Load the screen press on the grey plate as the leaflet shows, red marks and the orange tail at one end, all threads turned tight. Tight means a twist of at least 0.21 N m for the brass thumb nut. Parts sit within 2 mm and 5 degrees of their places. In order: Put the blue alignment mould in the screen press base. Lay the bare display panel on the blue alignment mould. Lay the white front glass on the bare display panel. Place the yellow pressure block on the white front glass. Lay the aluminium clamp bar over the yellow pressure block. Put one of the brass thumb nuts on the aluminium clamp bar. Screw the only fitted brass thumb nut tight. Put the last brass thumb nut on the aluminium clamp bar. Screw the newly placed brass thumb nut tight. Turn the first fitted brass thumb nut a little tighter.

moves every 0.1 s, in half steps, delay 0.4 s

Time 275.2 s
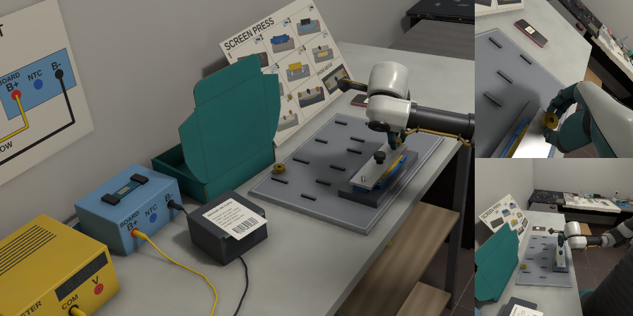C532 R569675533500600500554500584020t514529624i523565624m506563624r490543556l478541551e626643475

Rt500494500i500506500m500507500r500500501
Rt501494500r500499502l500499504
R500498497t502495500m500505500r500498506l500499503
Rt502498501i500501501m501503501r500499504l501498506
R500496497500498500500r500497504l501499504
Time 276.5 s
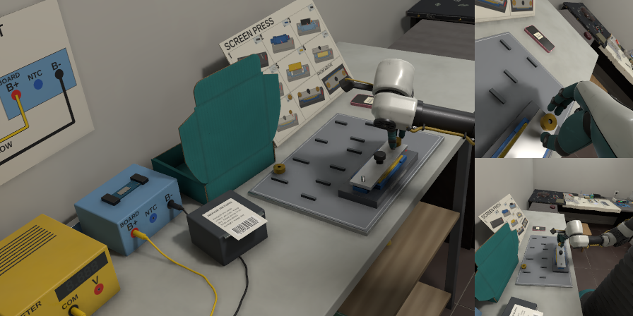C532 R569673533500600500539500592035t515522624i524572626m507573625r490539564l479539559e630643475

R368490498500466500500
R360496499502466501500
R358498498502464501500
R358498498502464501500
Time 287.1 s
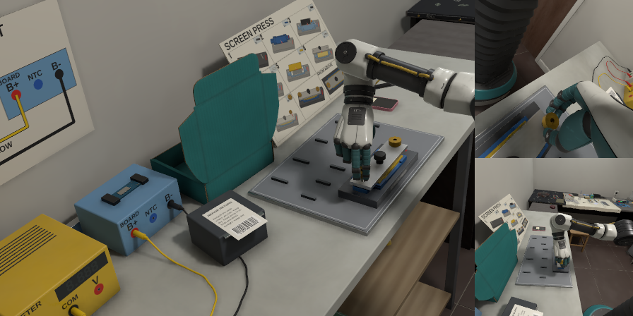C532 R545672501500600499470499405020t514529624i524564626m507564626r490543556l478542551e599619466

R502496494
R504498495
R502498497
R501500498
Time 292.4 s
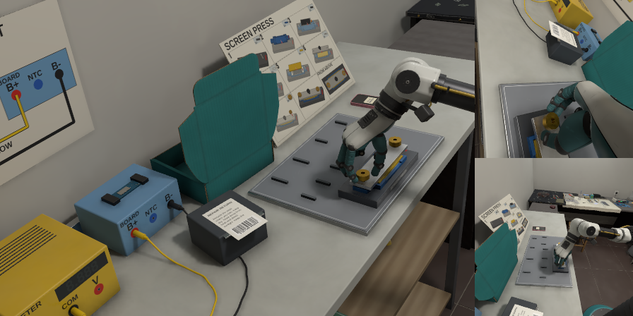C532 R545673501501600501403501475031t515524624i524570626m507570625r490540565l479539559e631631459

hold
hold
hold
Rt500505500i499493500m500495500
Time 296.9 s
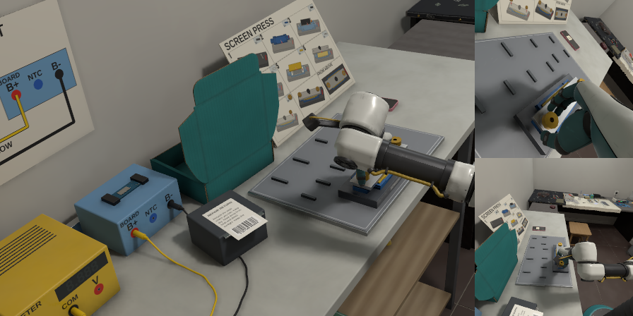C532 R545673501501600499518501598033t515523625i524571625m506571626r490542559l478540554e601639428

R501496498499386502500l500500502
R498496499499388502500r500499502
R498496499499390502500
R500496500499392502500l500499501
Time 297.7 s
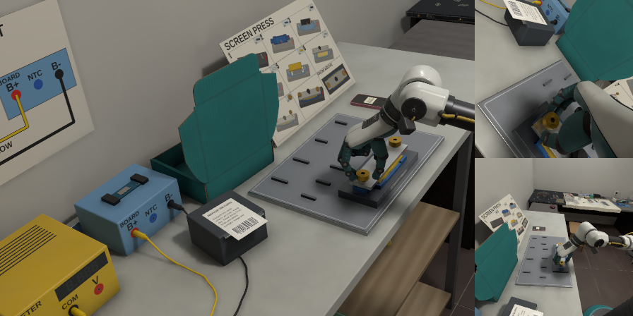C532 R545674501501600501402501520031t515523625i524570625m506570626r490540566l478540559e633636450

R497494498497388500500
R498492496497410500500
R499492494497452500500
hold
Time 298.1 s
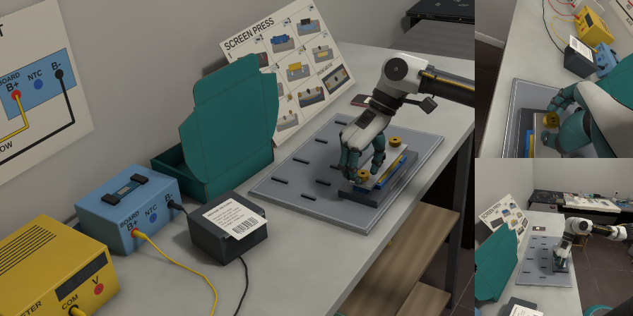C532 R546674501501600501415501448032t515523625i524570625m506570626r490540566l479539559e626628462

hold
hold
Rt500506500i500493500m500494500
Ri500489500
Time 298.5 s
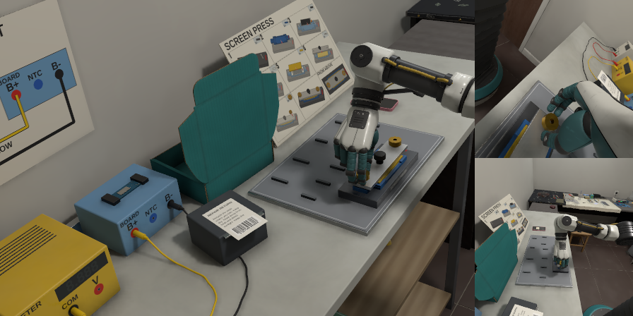C532 R545674501500600500450500413032t515523625i524570625m506570626r490540566l479539559e607623465

Rt500506500i500494500m500494500
Rt500501500i500497500m500498499
Rt500507498i499498499m500496498r500500499
Rt501512496i499495498m500494497r500500497l500500498
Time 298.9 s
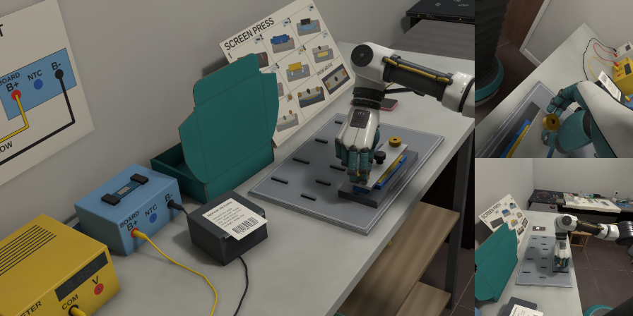C532 R545673501500600500450500413026t515526625i524567626m506567626r490540566l479539559e607622466

R500496500500510500500t501516495i499493497m500492497
R500496500501550498500r500500497l501500497
R501496498503590500500m499491497r500500497
R504496498502610501500i498492498r500500497l501501498
R504496498500610503500r500500497l500500498
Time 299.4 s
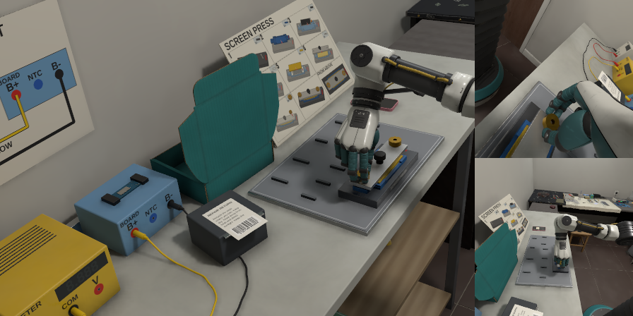C532 R545673501500600499450500413021t515528624i524563626m507566626r490540565l479539559e607622465

R501496498499610502500
R501496498500610500500t500513497r500500497l500500498
R501496498502612501500
R501496498503612500500
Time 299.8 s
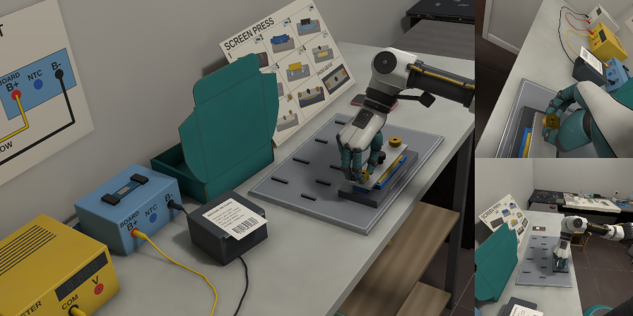C532 R545674501501600500415501447020t516530624i524563625m506566626r490540561l479539556e623627463

R501496498503612500500t500513496r499501498l500501498
R501496498501612498500
R501496498501614498500
R501496498501618498500r500502499l500501499
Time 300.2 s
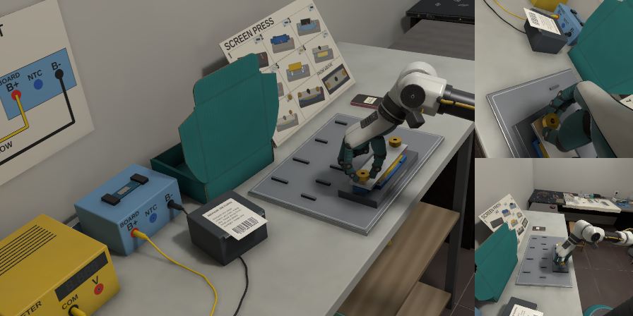C532 R545674501500600499404500529020t516530624i524564626m506566626r491540558l479540553e633637448

R502496497502618497500
R502496497502618497500
R502496497501618498500
R502496497501618498500
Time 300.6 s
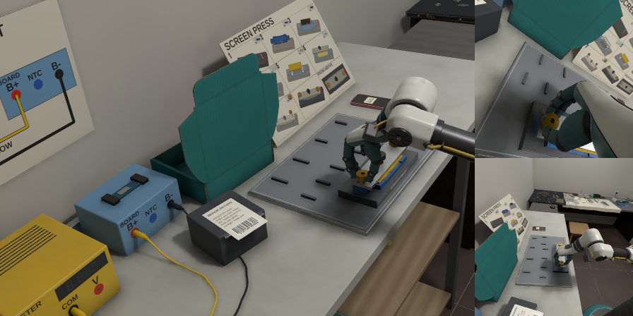C532 R545674501500600499443501582020t516530624i524564626m506566626r490541557l478541551e623642435

R502496497500618497500
R502496497498618499500
R502496497498594499500
R504496495498552499500
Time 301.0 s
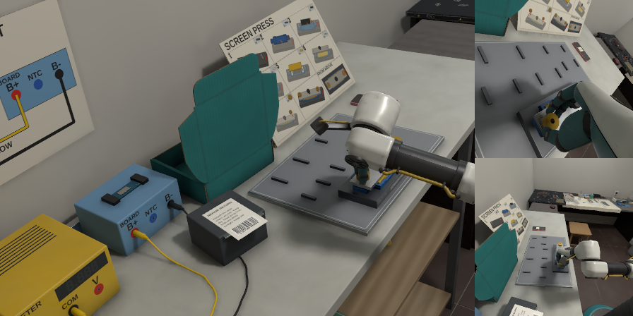C532 R545674501499600500520500598020t516530624i524564626m506566626r490542556l478542551e603640428

R502496494
Rt498513496r500501500
hold
Rt498510497i499494498m500494497
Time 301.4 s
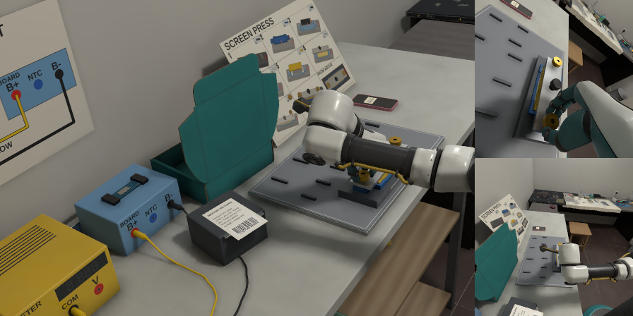C532 R545674501500600500585500553020t516529624i524563626m506565626r490542556l478542551e585629436

R501496496500490500500t500504499i500498499m500498499r500499500
R502496494500474500500t500499500i500501500m500501500
R502496494499440502500t500497500i500503500m500503500
R502496497497408500500t499495500i500505500m500505500
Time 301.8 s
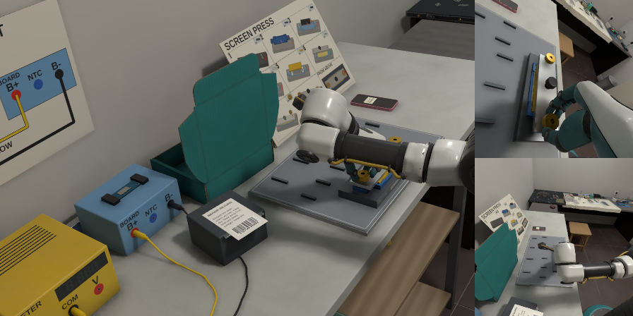C532 R545674501500600500586499551020t516529624i524563626m506565626r490543556l478542551e585629436

R502496497500390500500
R503496500500386500500
R503498500502384501500
R503498500502384501500r500500501l500500501
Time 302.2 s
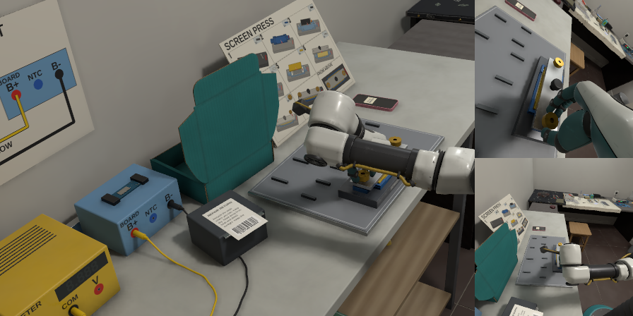C532 R545674501500600500570500571025t517527624i524567626m506567626r490542556l478541551e588632433

R501496498502386501500m500499500r500499504l500499503
R501496498502384501500t499500500l501497504
R501496498499384502500r500499507l501498505
R501496498499386502500l500499503
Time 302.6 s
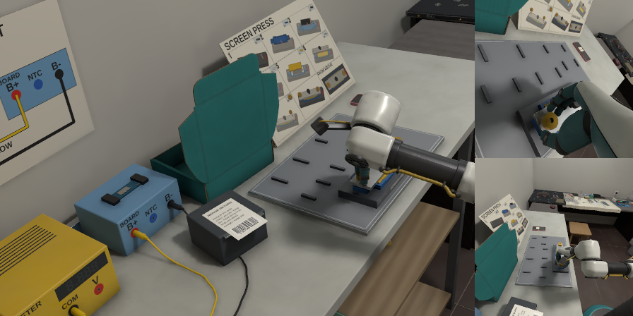C532 R545674501501600500490501600032t516524624i524570626m506571626r490542556l478541551e610642428

R500494500499388502500r500499504l500500502
R498496499499390502500r500500502l500500502
R498496499499390502500r500500502
R498496499497390500500l501500502
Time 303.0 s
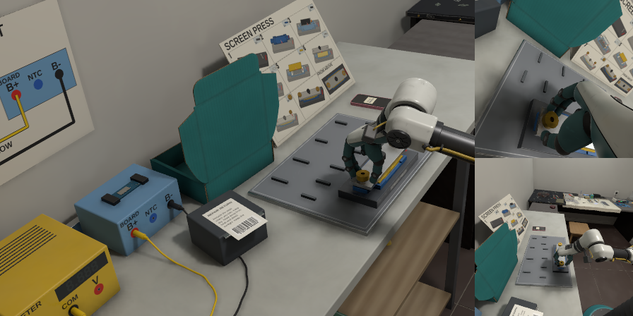C532 R546674501501600500429501570031t515524624i524570626m506570626r490541562l479539556e624642436

R500496500497390500500
R498496499497390500500
R497494500497388500500l500500501
R497494498497388500500
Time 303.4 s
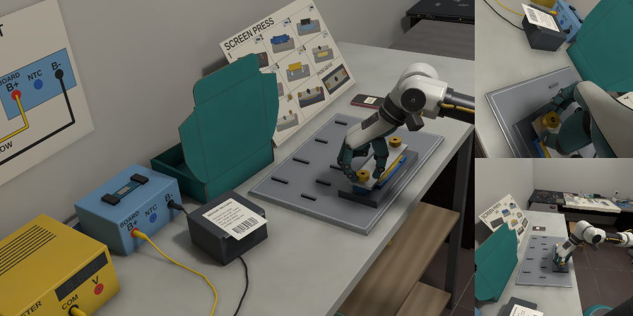C532 R546674501502600501400502494031t515524624i524570626m506570626r490540566l478539558e632632457

R498492496496416502500
R499494494497458500500
R502494497
R504494498500498500500
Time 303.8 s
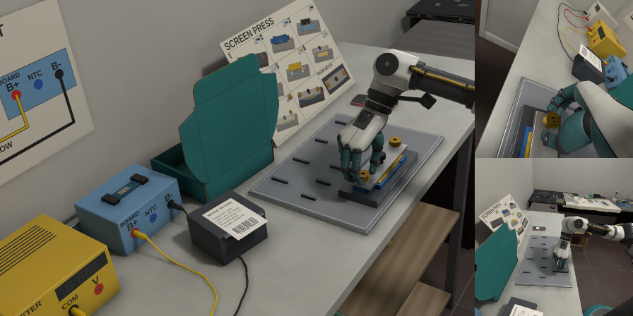C532 R546674501501600501425501434031t515524624i524570626m506570626r490540566l479539559e621627464

hold
hold
Rt500508500i500494500m500494500
Rt500511500
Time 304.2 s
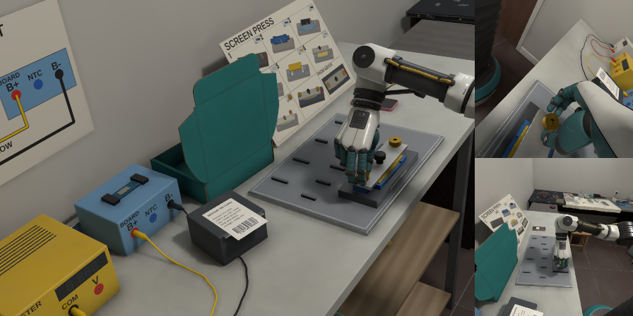C532 R545674501500600500446500416031t515524624i524570626m506570626r490540566l479539560e609623465

Rt500505500i500494500m500494500
Rt500501499i499498499m500498499
Rt500507498i499496499m500496498r500500499l500500499
Rt501513496i499494498m500493497r500500497l501500497
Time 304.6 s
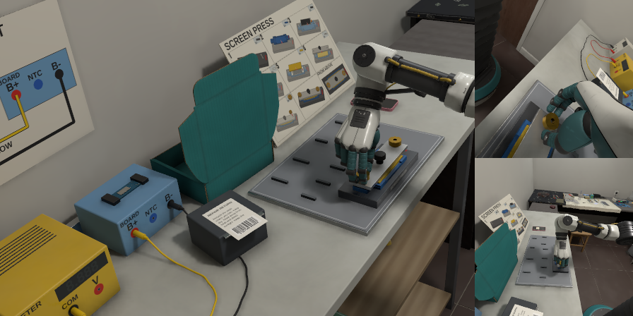C532 R545674501500600500446500416023t515528625i524566626m506567626r490540566l479539560e609623466

R501498498500514500500t501515496i499493498m500492497
R501498498501554498500i499492498r500500497l501501497
R501496498503592500500r500500497l501500497
R504496498502610501500t502514496
R502496497500614503500m499492497r500500497l500500498
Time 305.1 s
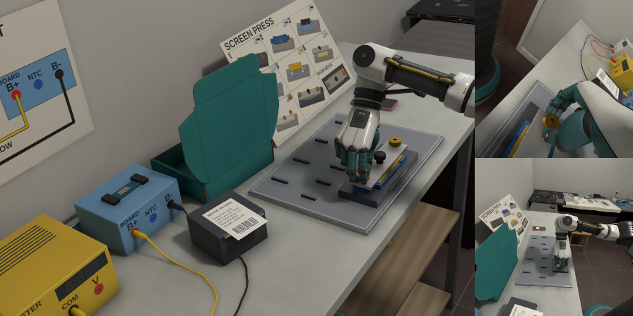C532 R545674501500600500446500416021t515529624i524565626m506566626r490540564l479539558e609623465

R502496497499612502500
R500496497502608501500r499500497l500500498
R500496497502610501500
R500496497503612500500i498491497r500501498l500501498
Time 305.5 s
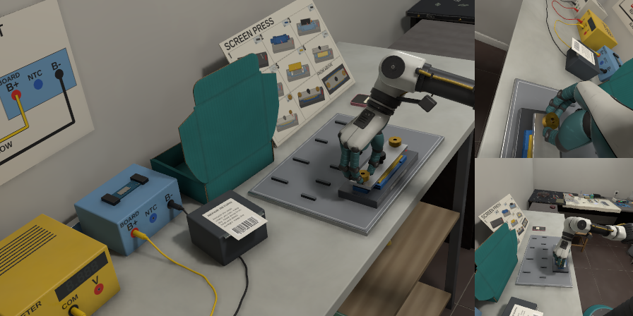C532 R545674501501600500408501461021t515530624i525566626m507566626r491540561l480539555e624628463

R500496497501612498500
R500496497501612498500
R500496497501612498500r499501499l500501499
R500496497501616498500
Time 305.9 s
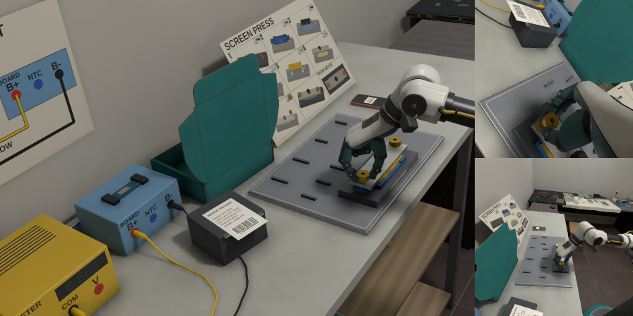C532 R545674501500600499406500534020t515530624i525566626m506565625r490540558l479539552e634635452

R501496498501616498500
R501496498501616498500m500493498r500502499l500501500
R500496497501618498500
R498496499501618498500
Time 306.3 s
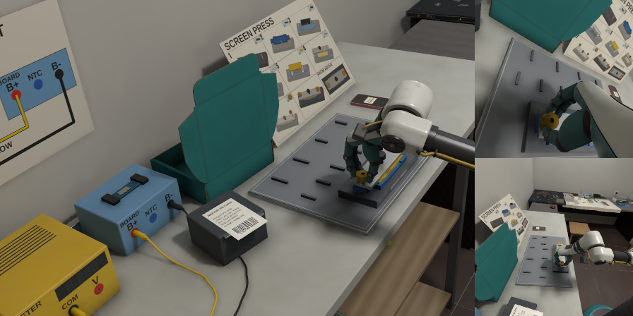C532 R545674501500600499466501594020t516530624i524566625m506565625r490542557l478541551e617643431

R498496499501618498500
R500496497501614498500
R501496498501584498500
R501496498500542500500
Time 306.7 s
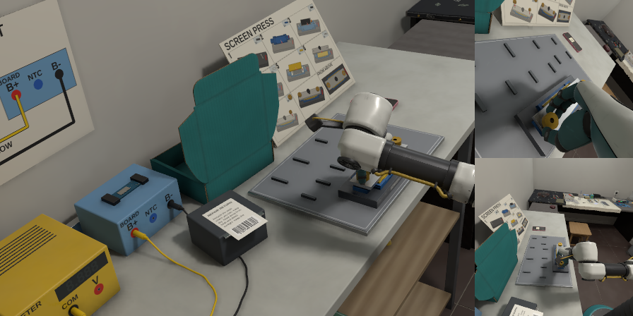C532 R545674501500600499535501594020t516530624i524565625m506564625r490543556l478542551e602640428

hold
hold
R502496497500490500500t501513497i499492499m500494498
R502496497500476500500t500506499i499497499m500498499
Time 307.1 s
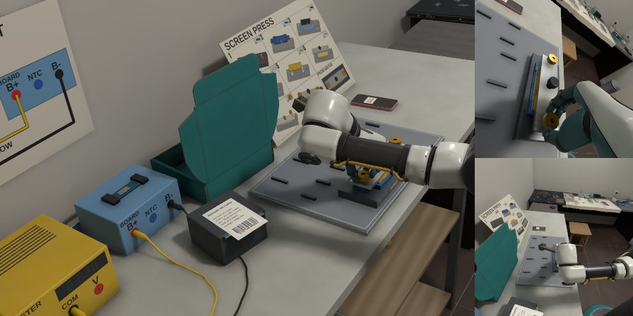C532 R545674501501600500585499552020t515529624i524565625m506564626r490543556l478542551e585630435

R502496497500442500500t499500500i500501500m500501500
R502496497500410500500t499498500i500503500m500503500
R502496497500390500500t499496500i500504500m500505500
R502496497500386500500
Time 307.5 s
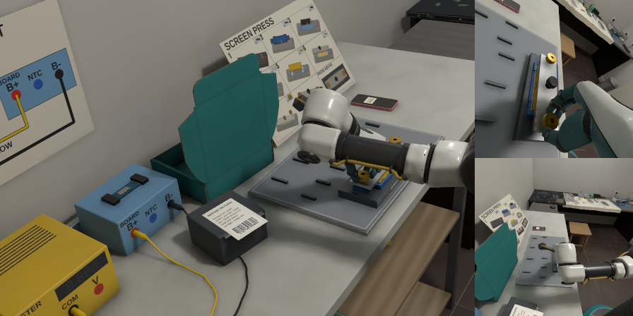C532 R545674501500600500582500557021t516529624i524565626m506564626r490543556l478542551e586630435

R501498498500386500500i500501500m500502500
R501498498502386501500m500501500r500500503l500499501
R503496500502386501500t500499500r500498506l501498505
R501496498502386501500r500499504l500498504
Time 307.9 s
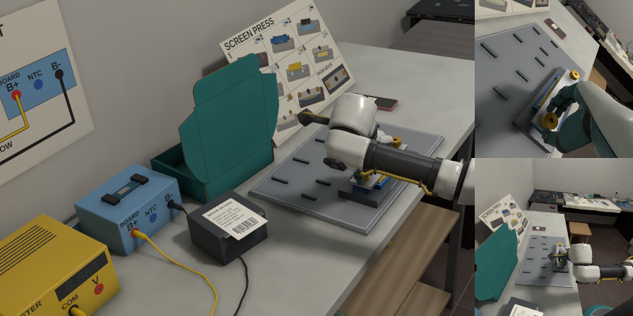C532 R545674501500600499537500593028t515526625i524569626m506568626r490543556l478542551e596637430

R501496498499386502500r500498505l501498506
R501498498499384502500i499501500r500499504
R501496498499388502500r500498503l501500504
R498498499499390502500r500500502l500500502
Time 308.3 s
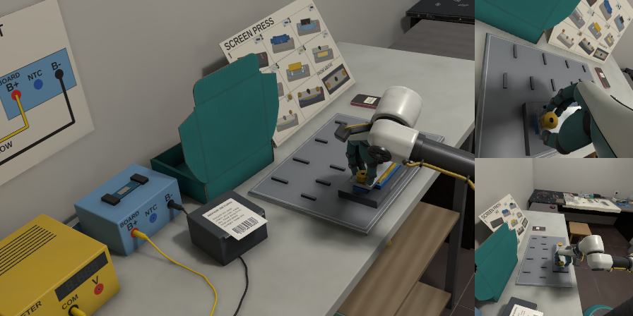C532 R545674501501600500462500592030t515524625i524569626m506570626r490542560l478540554e615643430

R498496499497392500500r500500502
R500496500497390500500
R499496502497392500500
R499496502497392500500m501500500
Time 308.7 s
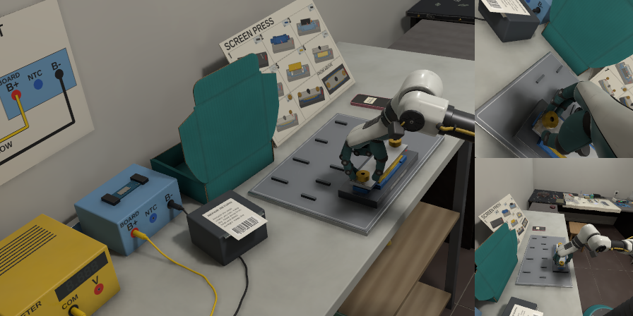C532 R546674501501600501408500539031t515524625i524570626m506570626r490540564l479539559e632639445

R498496499497390500500
R498494499498388499500
R498494496497416500500
R499492494497456498500
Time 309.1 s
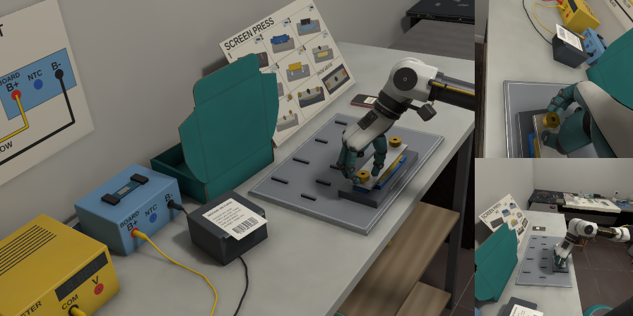C532 R546674501501600501406501467031t515524625i523570626m506570626r490540566l478539560e630630460

hold
R502494497
hold
hold
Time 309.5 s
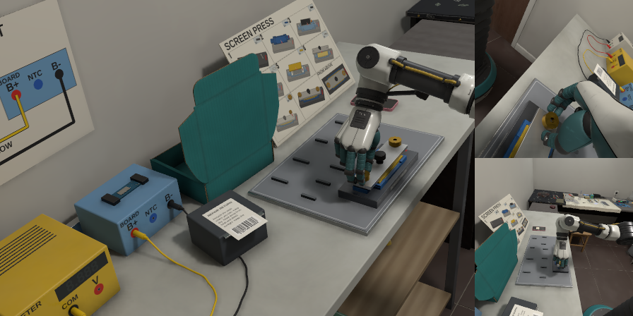C532 R545674501499600500445500417031t515524625i523570626m507570626r490540566l478539560e611624465

Rt500506500i500491500m500494500
Ri500489500
Ri500494500m500494500
Rt500501500i500497499m500498499
